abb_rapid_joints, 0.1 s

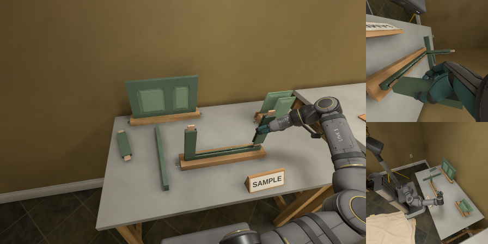R joints 90 80 99 68 145 -91 59, 452 -274 165, 55 6 -83, -9 100 2, 35, tips 14 14 105, 19 60 105, 4 62 105. Torso joints 462. Base. Camera 27 148 661, 73 -13 -67, -18 -98 0
MoveAbsJ [90.0,79.5,98.9,67.5,144.9,-90.6,58.6], vmax, fine, tool0;
g_MoveTo 35.2;
Set_thumb [14.1,13.6,104.5];
Set_index [19.4,60.5,105.4];
Set_middle [4.1,62.3,105.3];
Set_torso [462.1];
Set_base [0.0,0.0,0.0];

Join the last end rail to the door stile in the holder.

MoveAbsJ [90.4,80.3,98.4,68.3,144.5,-89.9,58.1], vmax, fine, tool0;
g_MoveTo 20.1;
Set_thumb [16.8,51.6,90.6];
Set_index [17.2,35.9,96.3];
Set_middle [4.4,44.7,98.9];
Set_base [-0.1,0.0,0.0];
